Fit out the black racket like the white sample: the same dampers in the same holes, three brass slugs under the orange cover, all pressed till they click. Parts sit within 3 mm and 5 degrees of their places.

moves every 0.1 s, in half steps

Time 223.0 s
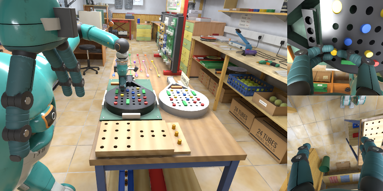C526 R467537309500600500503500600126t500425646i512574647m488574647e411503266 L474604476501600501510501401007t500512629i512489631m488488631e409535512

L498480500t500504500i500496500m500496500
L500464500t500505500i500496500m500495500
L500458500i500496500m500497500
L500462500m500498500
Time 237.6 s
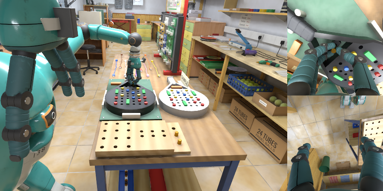C526 R467537309500600500503500600126t500425646i512574647m488574647e411503266 L489599492500600500568500427001t500510644i512492645m488491646e417536512

L502504504
L502504500
L500504500
L500506500
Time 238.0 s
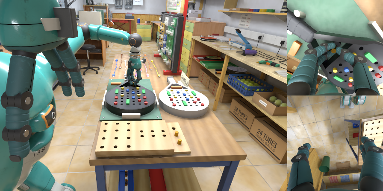C526 R467537309500600500503500600126t500425646i512574647m488574647e411503266 L489600493500600500568500427001t500510644i512492645m488491646e417536512

L500508500
L500510500
L500500500
hold
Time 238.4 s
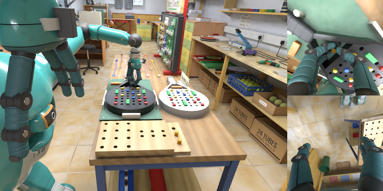C526 R467537308500600500503500600126t500425646i512574647m488574647e411503266 L489600492500600501568500427001t500510644i512493645m488491646e417536512

hold
hold
hold
hold
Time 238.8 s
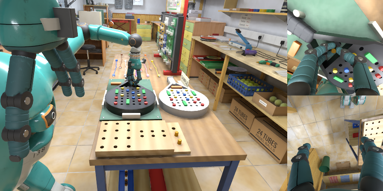C526 R467537308500600500503500600126t500425646i512574647m488574647e411503266 L489600492500600500568500427001t500510644i512493645m488491646e417536512

L498496500
L498490500
hold
hold
